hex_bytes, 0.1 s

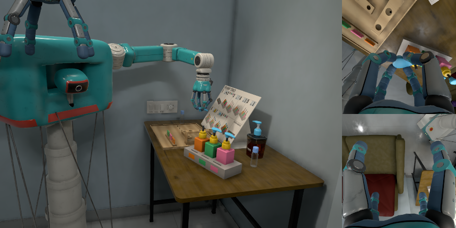R -193 6 410, 0 100 0, 54 0 84, 126, tips 0 -73 123, 72 0 123, 0 72 123, -72 0 123. L 149 254 1105, 0 100 0, 98 0 19, 21, tips 0 18 123, 15 0 122, 0 -16 122, -20 0 123. Base. Camera 1222, 1 26 97, 100 -3 0

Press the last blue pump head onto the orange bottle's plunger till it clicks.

8008008008008008000008008008008008008008008008008008008006EE7C27E67FD805709F2B80080080080C80D80C80080080D80180080C800800800
